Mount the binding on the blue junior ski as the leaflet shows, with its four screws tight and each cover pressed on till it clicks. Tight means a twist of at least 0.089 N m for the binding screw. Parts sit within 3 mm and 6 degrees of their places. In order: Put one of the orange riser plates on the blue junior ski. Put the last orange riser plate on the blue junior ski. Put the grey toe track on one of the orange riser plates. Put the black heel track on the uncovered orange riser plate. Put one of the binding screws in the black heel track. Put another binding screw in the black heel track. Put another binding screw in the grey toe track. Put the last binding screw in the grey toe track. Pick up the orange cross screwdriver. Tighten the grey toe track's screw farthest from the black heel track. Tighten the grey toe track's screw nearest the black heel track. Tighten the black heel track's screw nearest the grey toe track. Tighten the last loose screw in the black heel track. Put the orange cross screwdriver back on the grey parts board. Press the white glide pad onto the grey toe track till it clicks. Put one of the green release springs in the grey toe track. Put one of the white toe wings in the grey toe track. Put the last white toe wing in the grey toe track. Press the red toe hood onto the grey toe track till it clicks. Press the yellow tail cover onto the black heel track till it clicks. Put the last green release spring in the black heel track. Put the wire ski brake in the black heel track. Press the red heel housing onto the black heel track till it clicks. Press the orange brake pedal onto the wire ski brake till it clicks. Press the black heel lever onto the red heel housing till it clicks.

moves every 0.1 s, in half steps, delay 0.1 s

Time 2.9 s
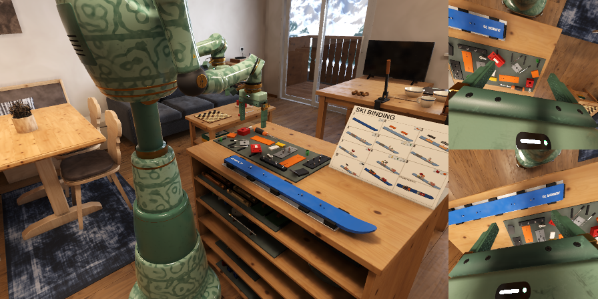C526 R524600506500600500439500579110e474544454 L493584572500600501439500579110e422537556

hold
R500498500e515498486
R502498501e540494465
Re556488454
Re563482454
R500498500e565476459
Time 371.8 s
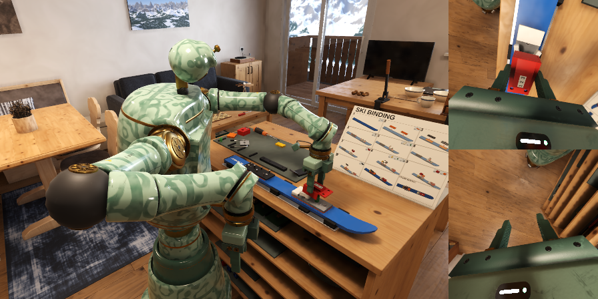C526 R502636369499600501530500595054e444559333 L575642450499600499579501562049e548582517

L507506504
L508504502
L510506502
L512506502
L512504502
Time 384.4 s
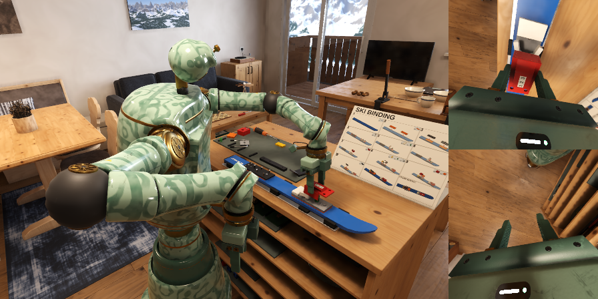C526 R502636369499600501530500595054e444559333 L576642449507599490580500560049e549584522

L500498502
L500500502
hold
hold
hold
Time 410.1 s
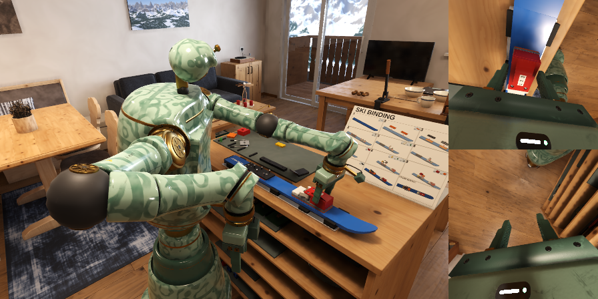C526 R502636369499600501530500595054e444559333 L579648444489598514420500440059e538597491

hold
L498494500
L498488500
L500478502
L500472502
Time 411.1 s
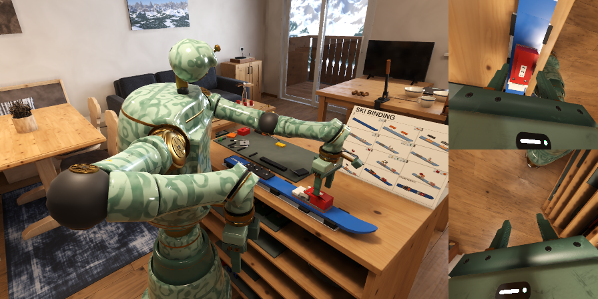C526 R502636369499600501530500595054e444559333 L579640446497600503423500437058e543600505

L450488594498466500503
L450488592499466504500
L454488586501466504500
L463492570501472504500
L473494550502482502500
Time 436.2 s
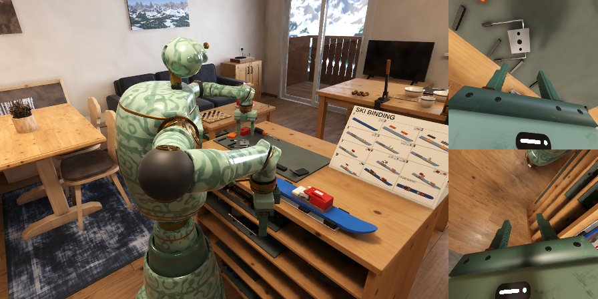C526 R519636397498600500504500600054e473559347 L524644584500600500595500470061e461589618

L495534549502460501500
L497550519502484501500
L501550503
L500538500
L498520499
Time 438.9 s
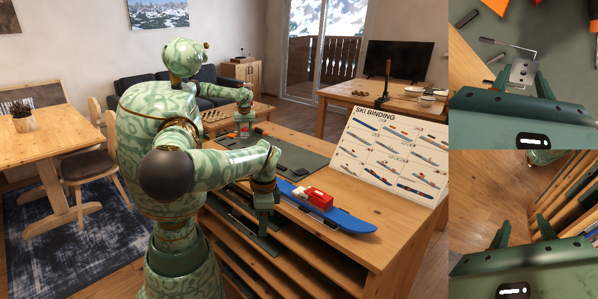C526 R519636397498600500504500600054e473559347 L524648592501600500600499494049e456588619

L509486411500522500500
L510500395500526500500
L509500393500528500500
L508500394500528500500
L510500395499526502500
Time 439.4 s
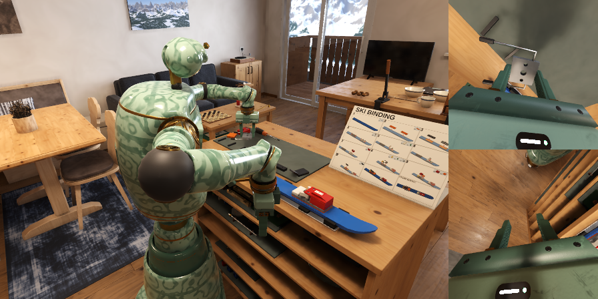C526 R519636397498600500504500600054e473559347 L526643569500600500597500474049e470592615

L510498395499526502500
L510498395498528499500
L508500394498528499500
L508500394500526500500
L508498394498526499500
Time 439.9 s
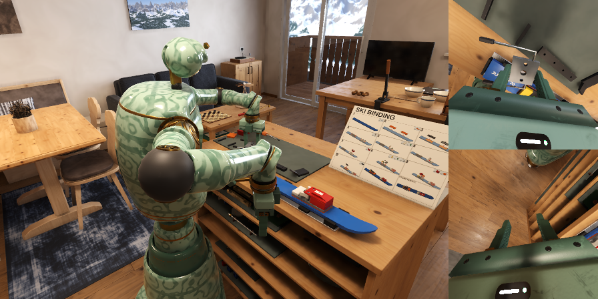C526 R519636397498600500504500600054e473559347 L529643540500600500587500450049e493597603

L508498394498528499500
L510500395498528499500
L509500397498526499500
L509498402498524499500
L507500410498524499500e540512417
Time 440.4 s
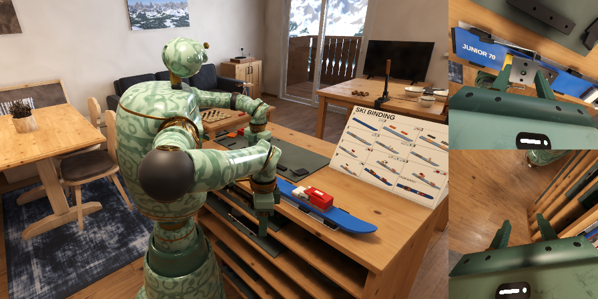C526 R519636397498600500504500600054e473559347 L531643512500600501571500430049e513598581

L506506436498518499500e522520439
L503514463498510499500
L501510485
hold
hold
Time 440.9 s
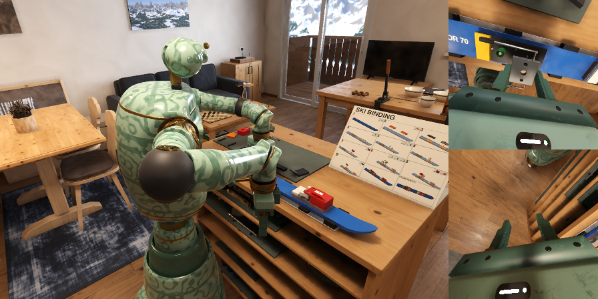C526 R519636397498600500504500600054e473559347 L533645497500600500561500421049e519601567

hold
L509502500
L519504498
L528506498
L530508497
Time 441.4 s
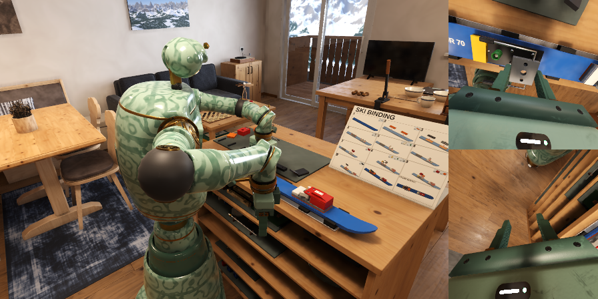C526 R519636397498600500504500600054e473559347 L535646496500600500561500421049e519602566

L519514498
L507516499
hold
L500502500
hold
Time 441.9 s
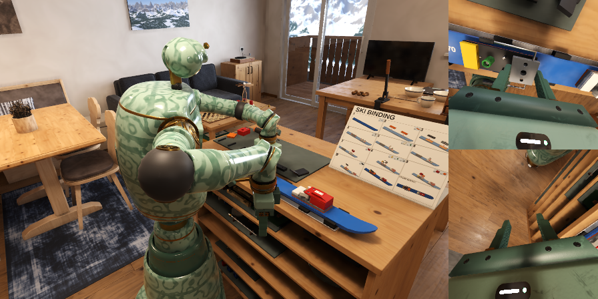C526 R519636397498600500504500600054e473559347 L539649496500600500561500421049e518605564

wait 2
L498502499
L500506500
L500510500
L499510502
L497510501
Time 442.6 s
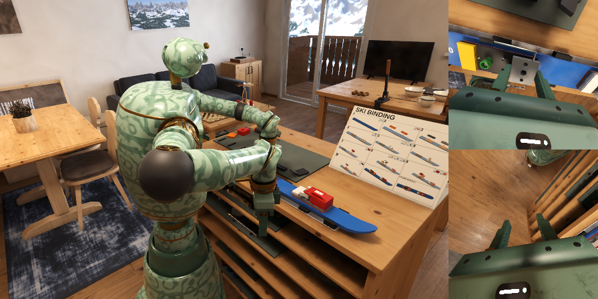C526 R519636397498600500504500600054e473559347 L539650496500600500561500421049e518606564

L498508499
L500508500
L500510500
L499510502
L497508501
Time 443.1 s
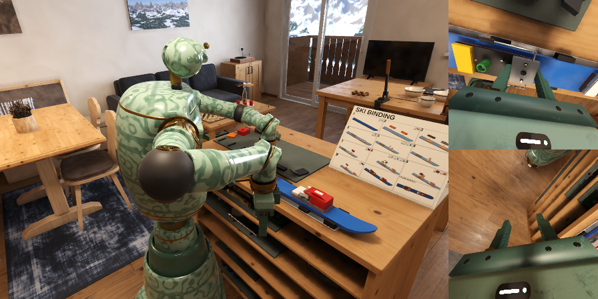C526 R519636397498600500504500600054e473559347 L539653496500600500561500421049e517608564

hold
hold
L499502502
L499500502500500500510
L499500502500500500509
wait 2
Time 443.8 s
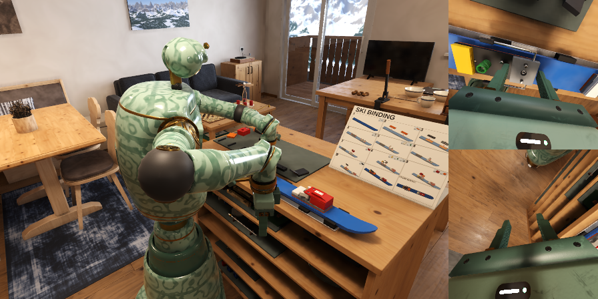C526 R519636397498600500504500600054e473559347 L539654496500600500561500421058e517608564

L500498500
L500494500
L500486500
L500478500
L499470502
L498464504e507478504
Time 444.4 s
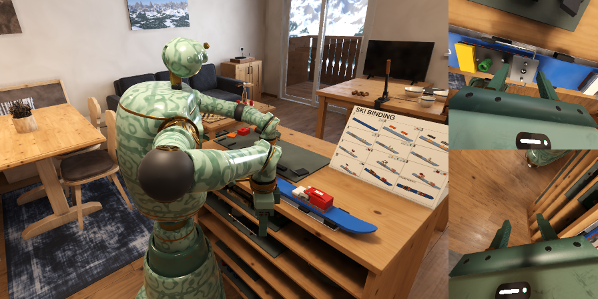C526 R519636397498600500504500600054e473559347 L539651496501600500561500421058e518606565

L498464513e504478511
L495472545501498503500e492480538
L493482577
L489492597
L487498606500498500503
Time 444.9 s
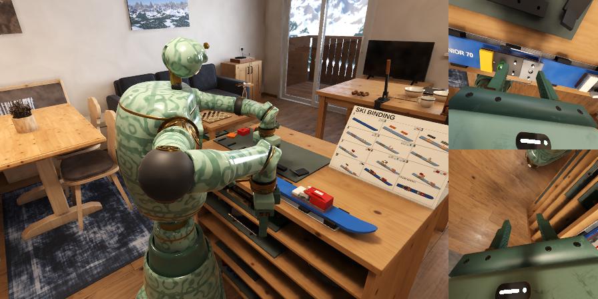C526 R519636397498600500504500600054e473559347 L539643505500600500562500422058e516601573

L489500606
L489500606502498501500e435504579
L488500608e432504573
L488502608500498500500
L488502608
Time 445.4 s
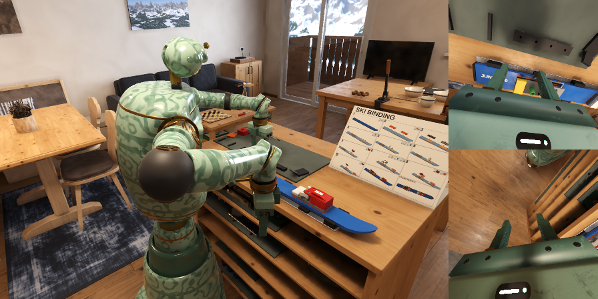C526 R519636397498600500504500600054e473559347 L536643534500600500563500423061e500601596

L488500608502498501500
L489498606502496501500
L489498606
L489500606
L489500606500498500500
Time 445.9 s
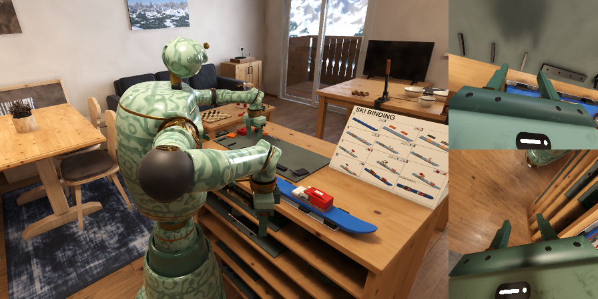C526 R519636397498600500504500600054e473559347 L533643563500600500565500424061e479598611

L491500607
L491500607502498501500
L490500605502496501500
L487500606
L489498606501498498500
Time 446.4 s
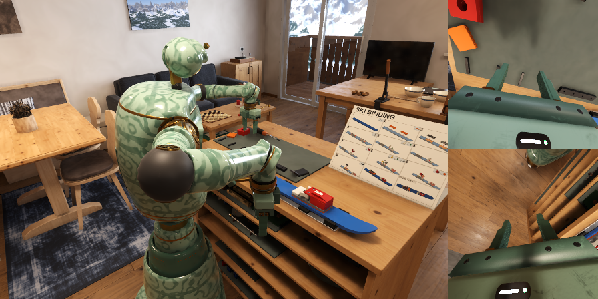C526 R519636397498600500504500600054e473559347 L530643593499600500567500425061e463593617

L489498606501498498500
L489498606
L491502603500498500500
L491514589
L493528572503498499500
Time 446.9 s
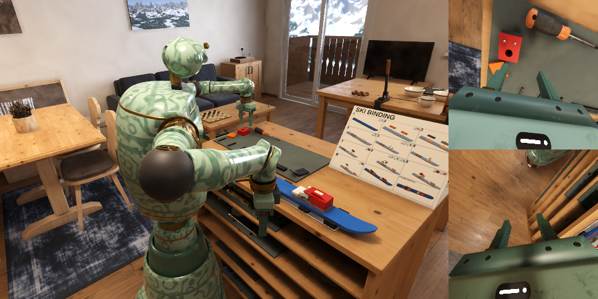C526 R519636397498600500504500600054e473559347 L527643622499600499568500427061e455589619

L497536541
L498536513
L500522500
L501508498
hold
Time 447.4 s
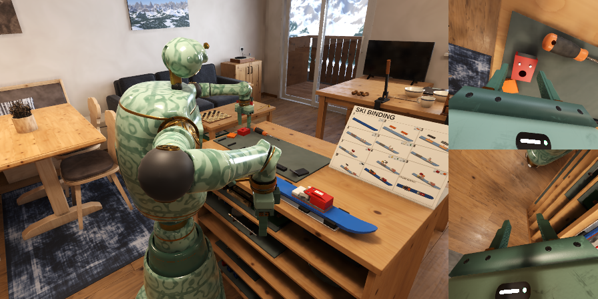C526 R519636397498600500504500600054e473559347 L526651632500600500568500427061e455591619

hold
L501510498
L503520499
L503526499498500499500
L500526500
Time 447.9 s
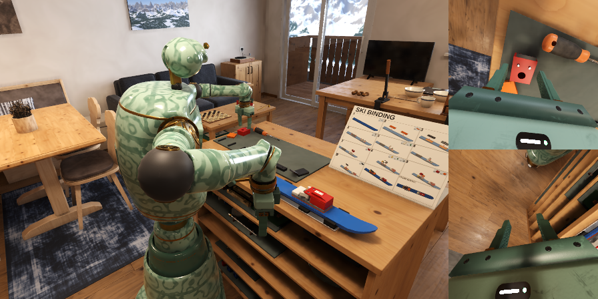C526 R519636397498600500504500600054e473559347 L527654632500600500568500427061e456592618

L498526499
L498522499
L500512500
L500504500500500500460
L500500500500500500460
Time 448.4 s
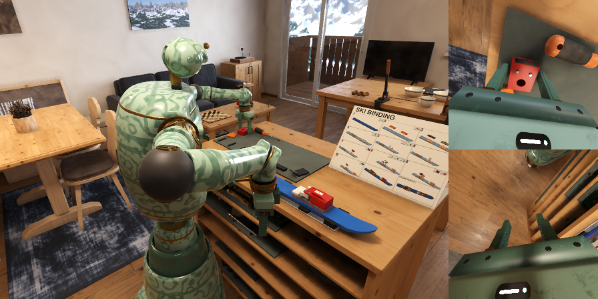C526 R519636397498600500504500600054e473559347 L527660632500600500568500427061e456594618

L498498499500500500460
L500498500500500500490
L500496500500500500490
L500482500500500500490
L500464500
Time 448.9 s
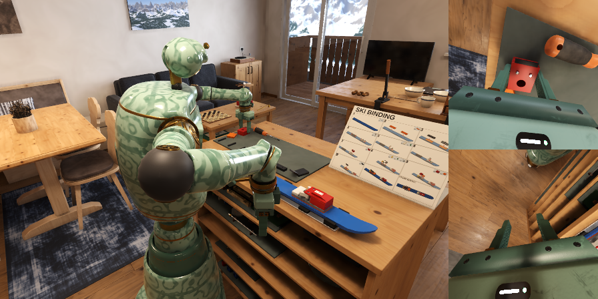C526 R519636397498600500504500600054e473559347 L527659632500600499568500427050e457594618

L498446499
L499436497
L500432491500504500500
L500436478500508500500
L498458445500522500500
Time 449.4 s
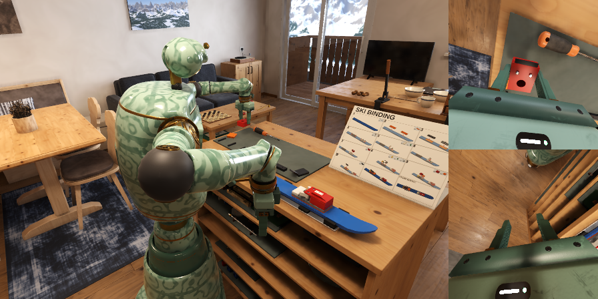C526 R519636397498600500504500600054e473559347 L527644630500600500567500426050e455590619

L498484414500536500500
L499498399499540502500
L499500394497542501500
L499502394497542501500
L499502394499542502500
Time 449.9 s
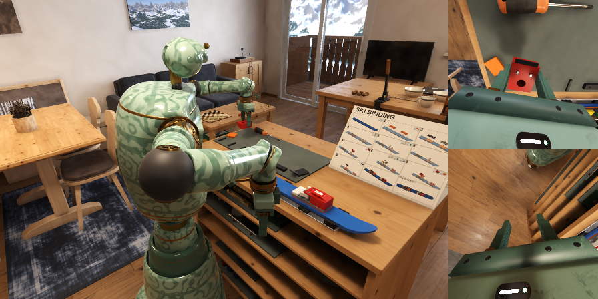C526 R519636397498600500504500600054e473559347 L527640606500600500539500408050e455589619

L499502394499542502500
L499502394498542499500
L498502394498542499500
L497500395497542501500
L498500396499542502500
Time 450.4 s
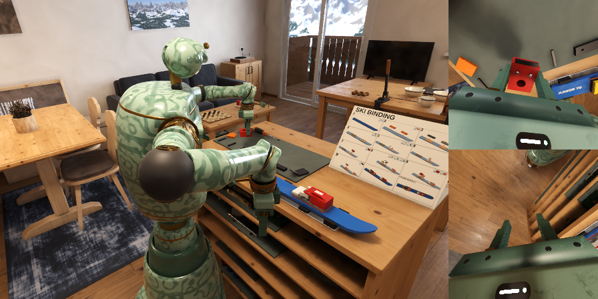C526 R519636397498600500504500600054e473559347 L526641578500600500500500400050e464595616

L501502395500542500500
L501502395498542499500
L498500396497542501500
L498500398499542502500
L498500396500540500500
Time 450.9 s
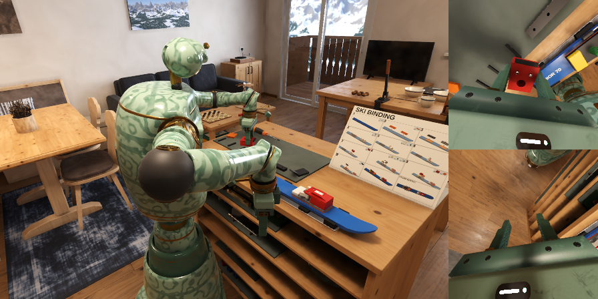C526 R519636397498600500504500600054e473559347 L526641549500600500461500408050e483602608

L498500396498540499500
L498500396498542499500
L500500402498540499500
L500500411498536499500e555516427
L498500432498528499500
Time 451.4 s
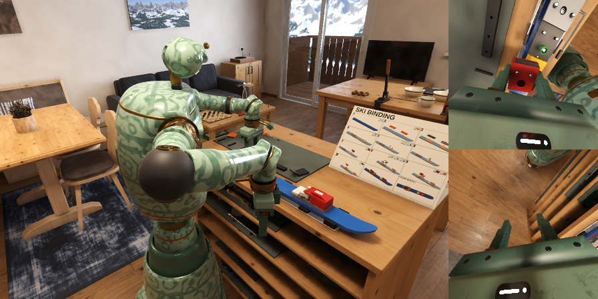C526 R519636397498600500504500600054e473559347 L526642522500600500429500430050e504605590

L498500454498518499500
L498498477
L499498493500502500500
hold
hold
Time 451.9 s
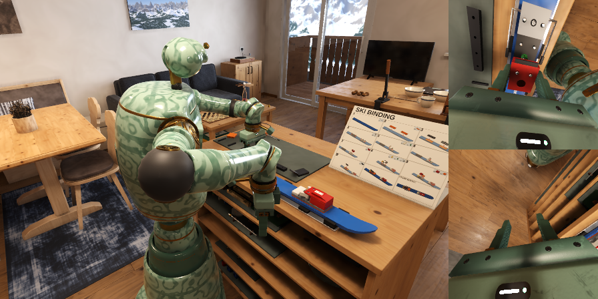C526 R519636397498600500504500600054e473559347 L526642513500600500421500438050e510607581

L508502488
L520504474
L522508471
L520508474
L512504486
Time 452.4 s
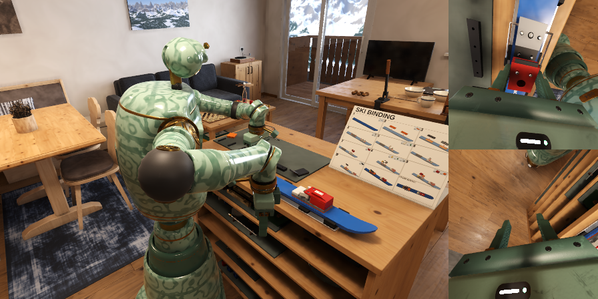C526 R519636397498600500504500600054e473559347 L530643508500600500421500438050e512608576

hold
hold
hold
L498502499
L498506499
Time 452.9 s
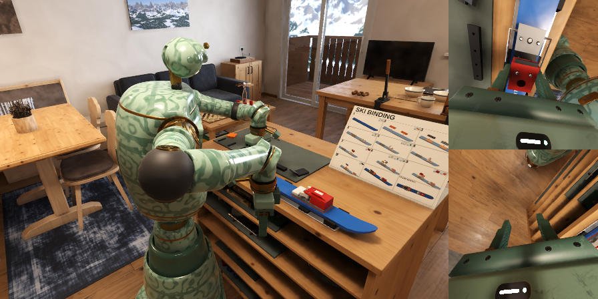C526 R519636397498600500504500600054e473559347 L531644507500600500421500438050e513609574

L497508501
L499510502
L500510500
L500508500
L500508500
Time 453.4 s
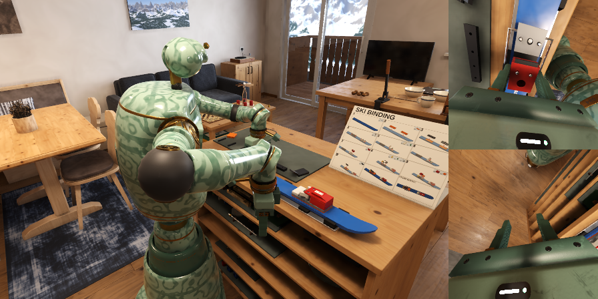C526 R519636397498600500504500600054e473559347 L531646507500600500421500438050e512611574

L500510500
L498510499
L497508501
L499512502
L499512502e493516496
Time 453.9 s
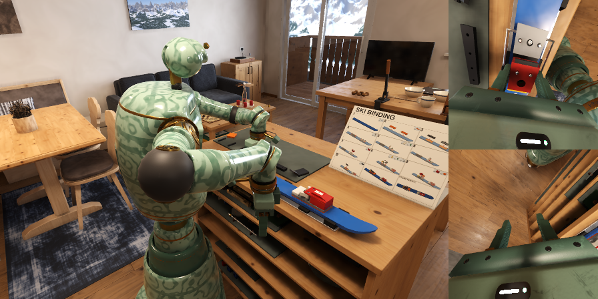C526 R519636397498600500504500600054e473559347 L531649507501600500421500438050e511613574

L497510501
L497510501
L499510502
L499512502
L499516502
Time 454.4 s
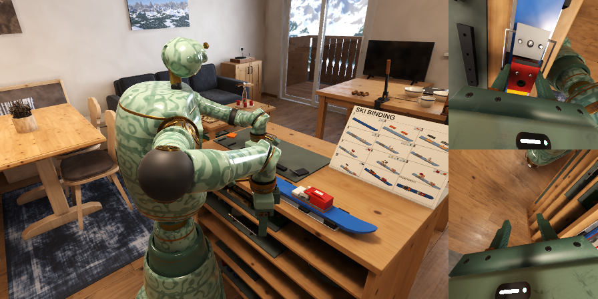C526 R519636397498600500504500600054e473559347 L531651507500600500421500438050e510616573

L499520502
L499524502
L499498502
hold
hold
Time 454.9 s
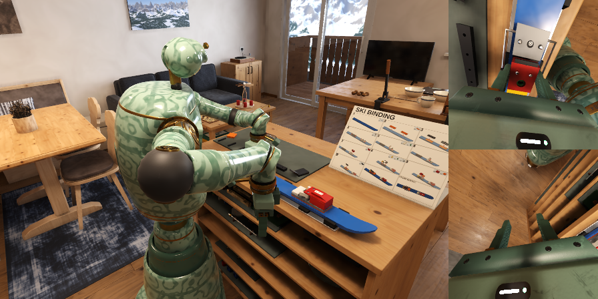C526 R519637397498600500504500600054e473559347 L531651507500600500421500438050e510616573

hold
hold
hold
L499498502500500500510
L499498502500500500508
hold
